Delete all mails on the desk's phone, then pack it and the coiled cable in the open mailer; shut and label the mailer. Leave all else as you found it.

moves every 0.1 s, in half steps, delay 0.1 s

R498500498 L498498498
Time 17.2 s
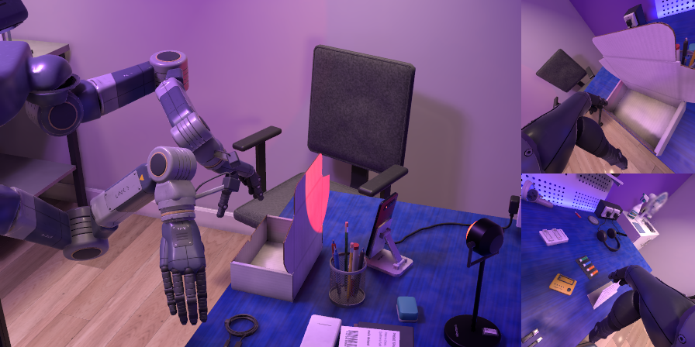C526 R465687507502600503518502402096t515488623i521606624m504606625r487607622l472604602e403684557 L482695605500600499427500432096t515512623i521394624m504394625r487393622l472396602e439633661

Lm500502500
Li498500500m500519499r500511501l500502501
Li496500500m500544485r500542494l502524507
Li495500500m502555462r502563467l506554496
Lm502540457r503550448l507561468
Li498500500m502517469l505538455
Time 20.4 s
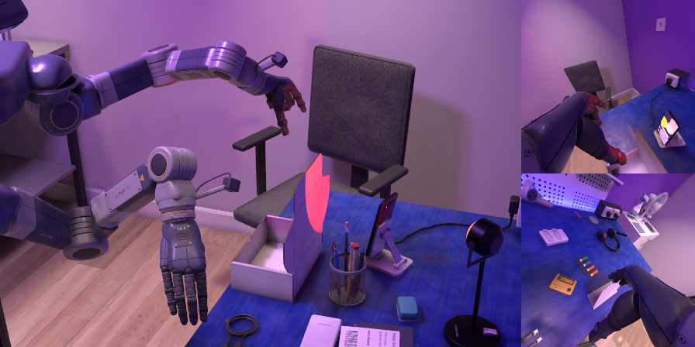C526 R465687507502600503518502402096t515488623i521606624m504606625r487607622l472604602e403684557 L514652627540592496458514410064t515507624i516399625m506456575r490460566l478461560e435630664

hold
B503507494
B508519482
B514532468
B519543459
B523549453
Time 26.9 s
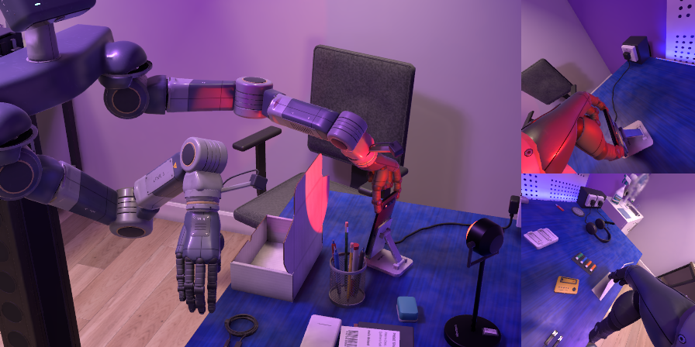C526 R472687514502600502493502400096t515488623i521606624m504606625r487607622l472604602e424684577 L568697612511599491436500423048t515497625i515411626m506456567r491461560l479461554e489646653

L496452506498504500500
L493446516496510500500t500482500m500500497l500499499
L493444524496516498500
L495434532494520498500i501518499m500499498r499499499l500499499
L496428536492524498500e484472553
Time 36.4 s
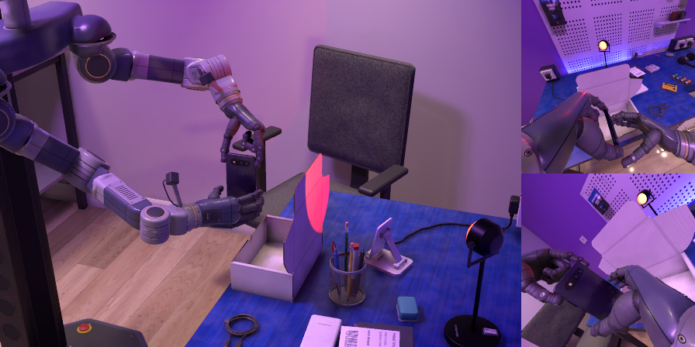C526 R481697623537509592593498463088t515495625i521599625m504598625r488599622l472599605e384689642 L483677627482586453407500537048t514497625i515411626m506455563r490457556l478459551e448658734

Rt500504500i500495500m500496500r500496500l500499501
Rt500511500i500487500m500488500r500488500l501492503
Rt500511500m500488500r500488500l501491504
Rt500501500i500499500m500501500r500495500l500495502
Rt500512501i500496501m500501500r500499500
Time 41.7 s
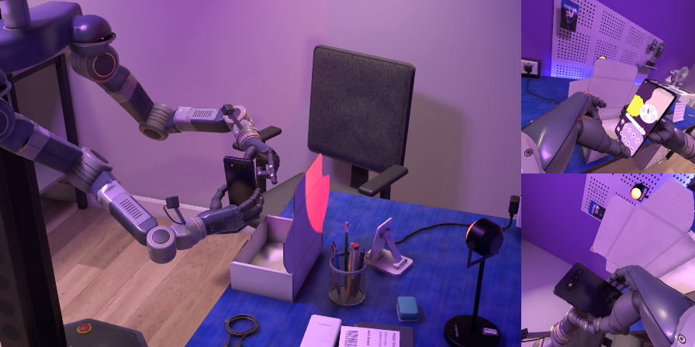C526 R481698625535480591593500464070t514505625i521590625m504591625r488591621l472588609e386689640 L490699642475553419412523542050t549486624i518387621m505455596r491461577l479462564e416696736

Lt515416454i509470477m499398513r491408533l482437537
Lt487438462m501425485r493410502l481423511
Lt479467480i502494493r499447482l487440485
Rt504534495r500494500 Lt489491496i499502502m500494495l496475484
Lt496506505i494523518m499522513r502505503l499494495
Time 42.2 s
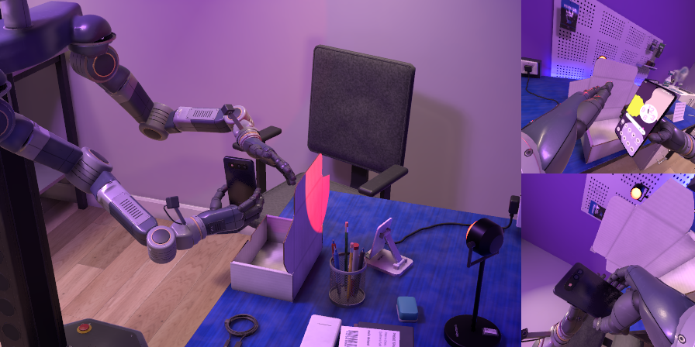C526 R481698625535480591593500464070t515505625i521590625m504591625r488591621l472588609e386688640 L490699642475553419412523542027t560399576i526361603m504353608r482362604l459381589e416696736

Lt493520512i491554526m499569515r503544516l502515511
Lt483534511i492576519m501596481r506586497l511559512
Lt471543501i498566505m503574454r506584460l517578482
Rt501534495 Lt472535492i501538497m502533455r504549447l514558459
Lt481522494i501514497r502512465l509521462
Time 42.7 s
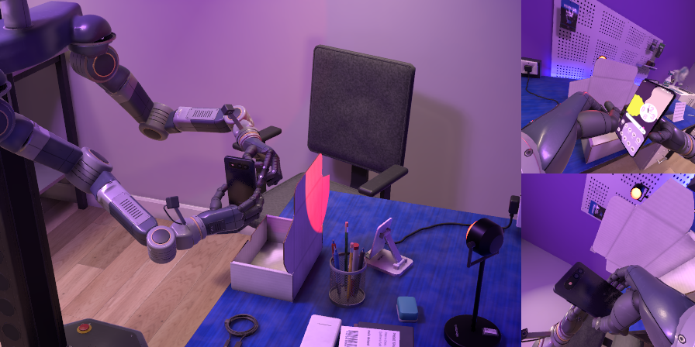C526 R481698625535480591593500464070t516505625i521590625m504591625r487590621l472588609e386689640 L490699642475553419412523542000t531444585i517447626m506456581r489459578l475460577e416696736

Lt492509496i500506498m500501493l503502484
Lt498502498i500505499r500500497l501500495
L501504480498500500500t498502499i500502499r500500499
L506516448498498504500t498502499i500501500
Rt500534495m501491500 L507520440500496506500
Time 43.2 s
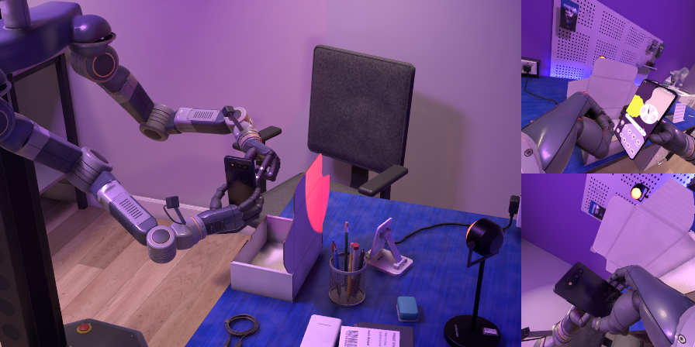C526 R481698625535480591593500464070t516505625i521590625m504591625r487590621l472588609e386688640 L491701637475552418412522541000t522456581i517453624m506457574r490460566l478461559e418696734

L502512458t499500499
L495506476
L489504479
L491500488
L500496506
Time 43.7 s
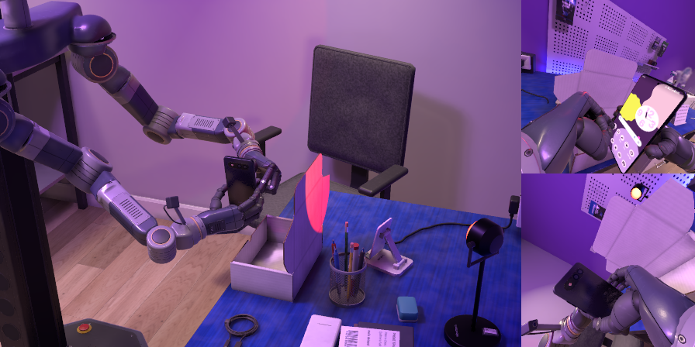C526 R481698625536480591593500464070t515505625i521590626m504591626r487590621l472588609e386689641 L490703630475552418411521540000t521456580i517452625m506457574r490460566l478461559e420696731

L498492536e491498518
L489486570e468502533
L483486567e467504527
L488492534
hold
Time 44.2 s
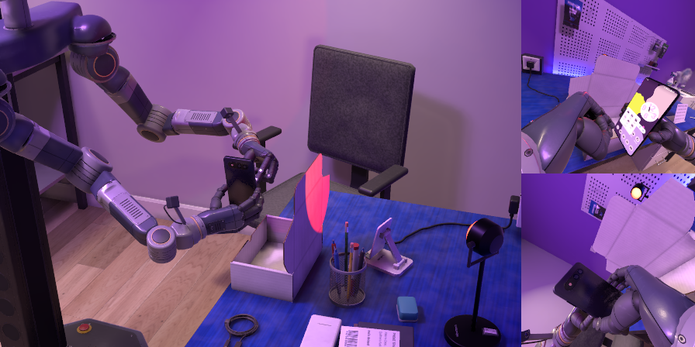C526 R481698626535480591593500464070t515505625i521590625m504591626r487590621l472588609e386689641 L489701642476552418411521540000t521456580i517452625m506457574r490460566l478461559e414697736

L498498496
hold
L489496487
L474492463500502498500
L468492452
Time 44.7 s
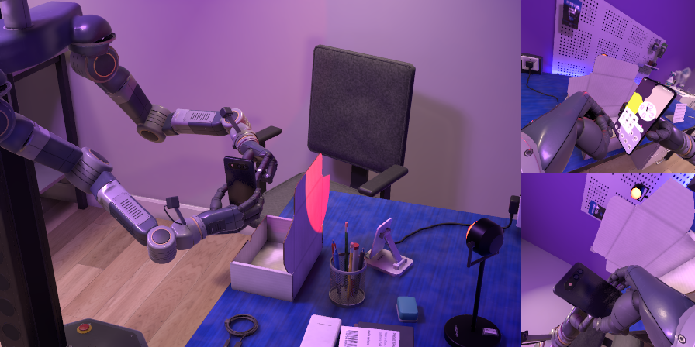C526 R481698625535480591593500464070t515505625i521590625m504591626r487590621l472588609e386689641 L487700638475552418411521541000t521456580i517452625m506457574r490460566l478461559e414697735

L477496467
L487498477
L489502477500500498500
L493500488e504498498
L500496508e504494506
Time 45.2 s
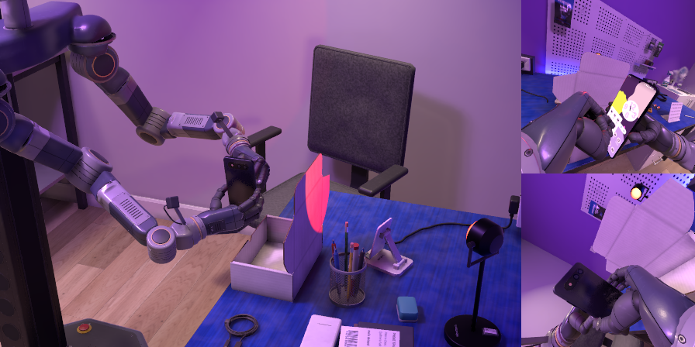C526 R481698625536480591593500464070t515505625i521590625m504591626r487590621l472588609e386689640 L483700632475552418411522541000t521456580i517452625m506457574r490460566l478461559e415698733

L505482516e508490510
L509460514e519482513
L510442510e529476515
L510438508e531472515
L508452504e526478511
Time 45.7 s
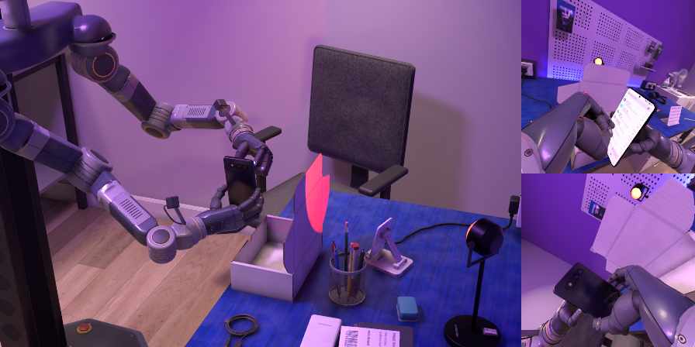C526 R481698625535480591593500464070t515505625i521590625m504591626r487590621l472588609e386689641 L486690636475552418411522541000t521456580i517452625m506457574r490460566l478461559e420693737

L502476502e512490503
Le502498500
hold
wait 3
L496500498
hold
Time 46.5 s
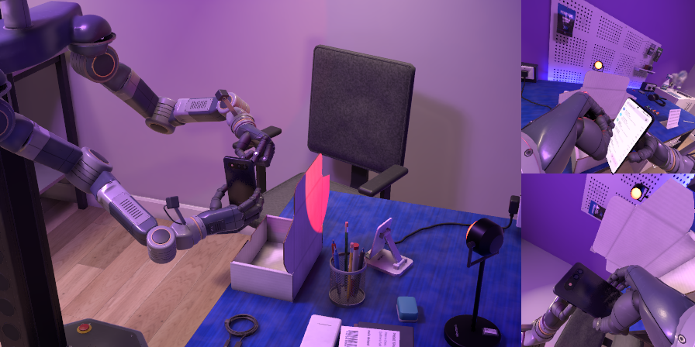C526 R481698625535480591593500464070t515505625i521590625m504591626r487590621l472588609e386688640 L487687636475552418411522541000t521456580i517452625m506457574r490460566l478461559e421692738

hold
hold
L511476472
L522458449
L516466455
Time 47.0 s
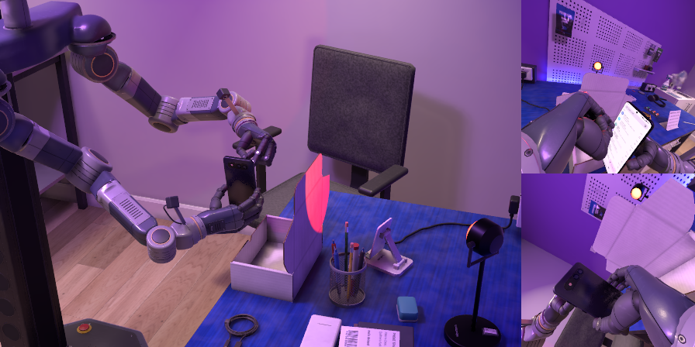C526 R481698625535480591593500464070t515505625i521590625m504591626r487590621l472588609e386688641 L490682629475552419412522541000t521456580i517452625m506457574r490460566l478461559e427688736

L503486474
L493496482
L489500481
L494498496
L501498516e496498510
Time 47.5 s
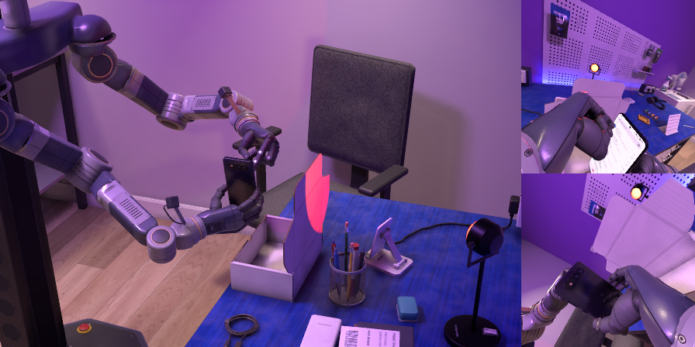C526 R481698625535480591593500464070t515505625i521590625m504591626r487590621l472588609e386688641 L489681626475552418411522541000t521456580i517452624m506457574r490460566l478461559e430687734

L492506534e479508519
L480516541e463518518
L483512527e473516511
L492502508500500500500e492504504
hold
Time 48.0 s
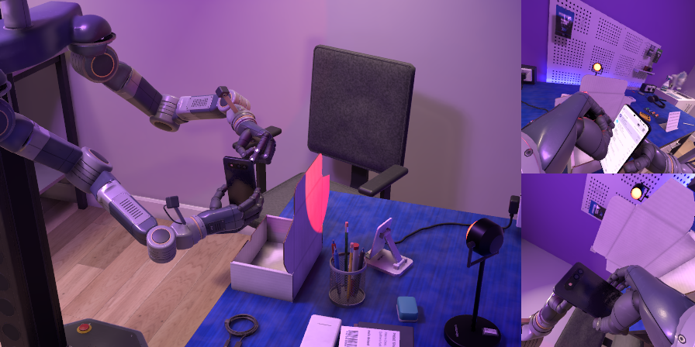C526 R481698625535480591593500464070t515505625i521590625m504591626r487590621l472588609e386689641 L487684633476552418411522541000t521456580i517452624m506457574r490460566l478461559e424690737

hold
L501482484
L503464472502498498500
L501470472
L495486480
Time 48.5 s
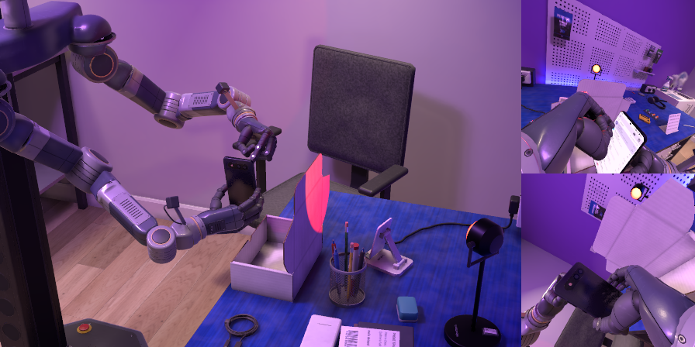C526 R481698625535480591593500464070t515505625i521590625m504591626r487590621l472588609e386688641 L488679629476553419411522540000t521456580i517452624m506457574r490460566l478461559e429686736

L491498480
L491502480
L496500496
L499498518
L488506538e475508521
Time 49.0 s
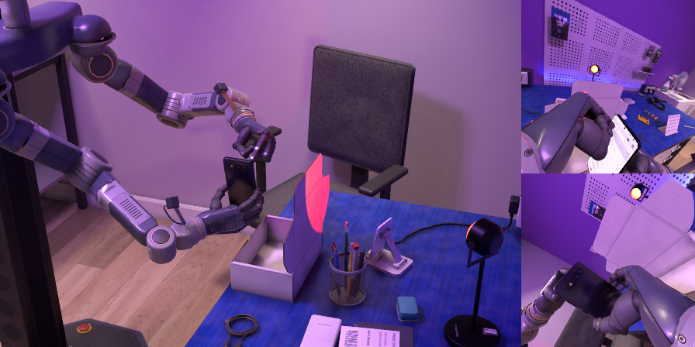C526 R481698625535480591593500464070t515505625i521590625m504591626r487590621l472588609e386688641 L488679627477553419411522540000t521456580i517452624m506457574r490460566l478461559e429686736

L472516543e461518524
L477512527
L490504508
hold
R498498498
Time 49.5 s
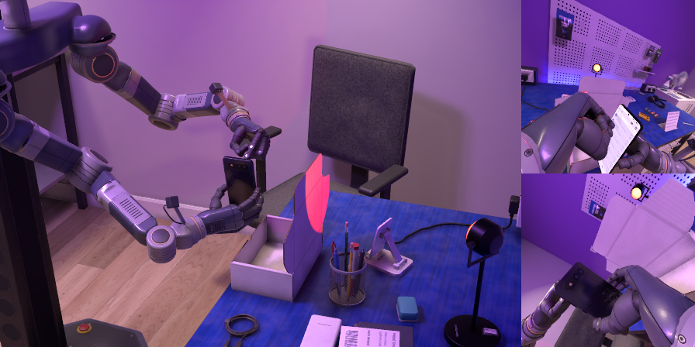C526 R481698625535480591593500464070t515505625i521590625m504591626r487590621l472588609e386689641 L484681633477553418411522540000t521456580i517452624m506457574r490460566l478461559e423689739

L492496498
L468480497
L446464494
L454472490
L477488487
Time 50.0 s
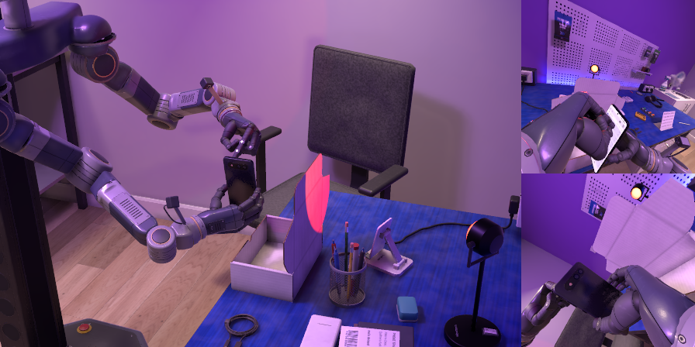C526 R481698625535480591593500464070t515505625i521590625m504591626r487590621l472588609e386689641 L476676632477553418411522540000t521456580i517452624m506457574r490460566l478461559e422689741

L487498481502502500500
Rt503534495i500481499m499491499r501494501 L491502480
L496500496e504494502
L505496514e500492510
L528502509e510492500
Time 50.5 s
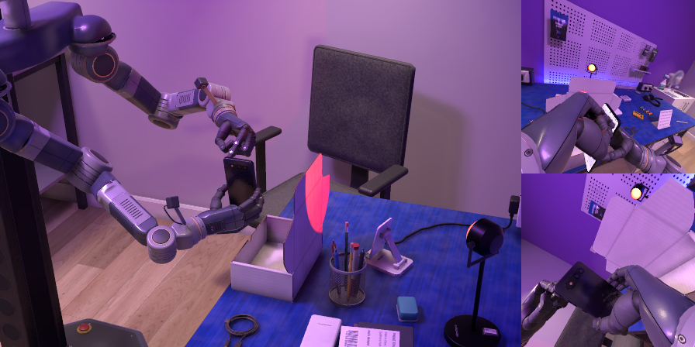C526 R481698625535480591593500464070t516505625i521590625m503591626r488590622l472588609e386688641 L476676631476554419411522541000t521456580i517452624m506457574r490460566l478461559e423688741

L550512494e527490485
L559518485e533488477
L555518484e531490477
Rt501534495r500495500 L533510485e521494483
L511504486e511498488
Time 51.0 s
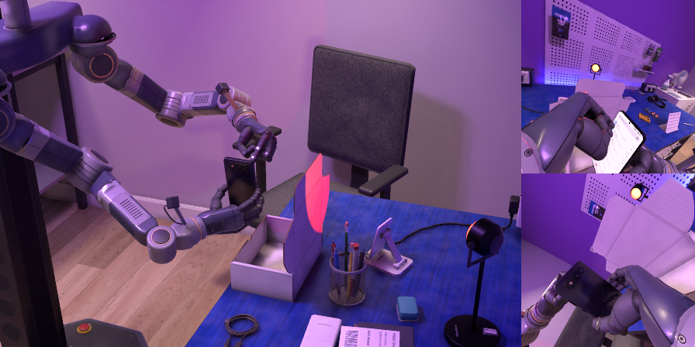C526 R481698625536480591593500464070t516505625i521590625m503591626r488590622l472588609e386689641 L490681628476554419411522541000t521456580i517452624m506457574r490460566l478461559e430686736

L497504484e506500490
L491504482e504502492
L496500496e502500498
L501494514e498498506
Rt500534495m501491499 L495486514e498498508
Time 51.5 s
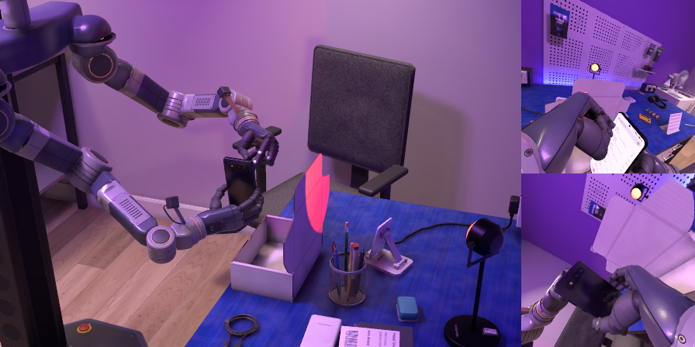C526 R481698625535480591593500464070t516505625i521590625m503591626r487590622l472588609e386689641 L490681627476554419411522541000t521456580i517452624m506457574r490460566l478461559e430686735

L486480503e500496506
L482488489e504496500
L487498481e506498494
L496498494e502500498
L501496516e494502508
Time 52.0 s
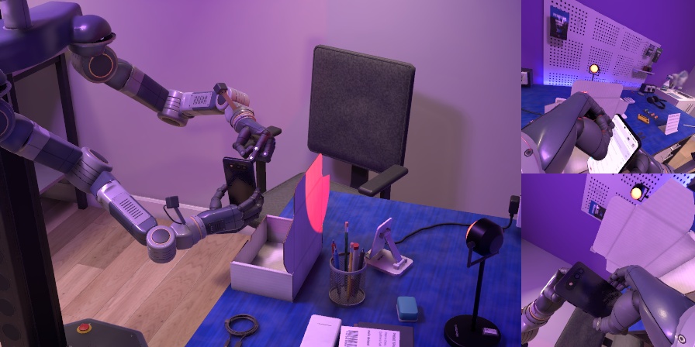C526 R481698625535480591593500464070t515506625i521590625m504591626r487591622l472588609e386689641 L488679626476554419411522541000t521456580i517452624m506457574r490460566l478461559e431685736

L488506538e471514519
L472518543e455524522
L477514527e467518513
L490504508e490506504
L496500498500500500500e500498500
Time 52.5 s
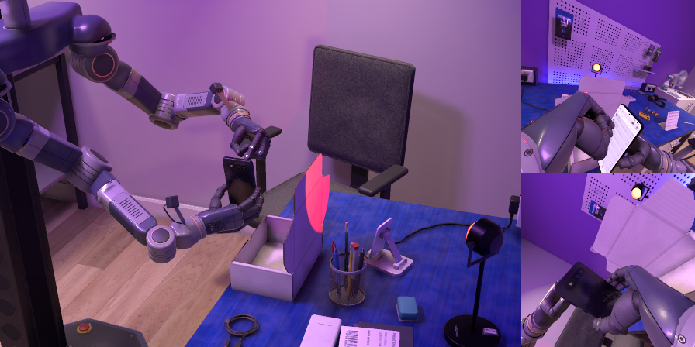C526 R481698625535480591593500464070t515506625i521590625m504591626r487591622l472588609e386689641 L484681634476554419411522540000t521456580i517452624m506457574r490460566l478461559e423689739

L498498498
hold
hold
hold
L468480493502500498500
L445462487504500498500
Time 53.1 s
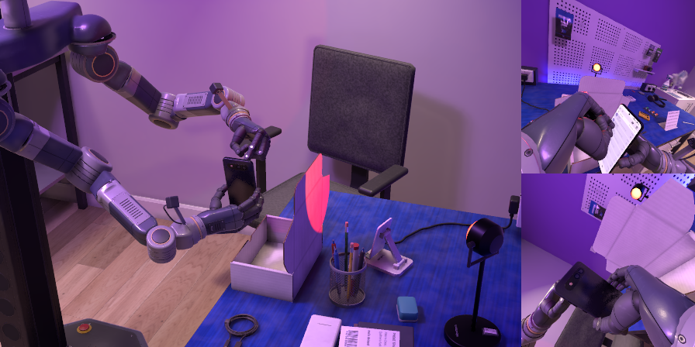C526 R481698625535480591593500464070t515506625i521590625m504591626r487591622l472588609e386688641 L482680633477554419411522540000t521456580i517452624m506457574r490460566l478461559e423688740

L455470486504500498500
L477486487
L487498481
L489504479
L496500496
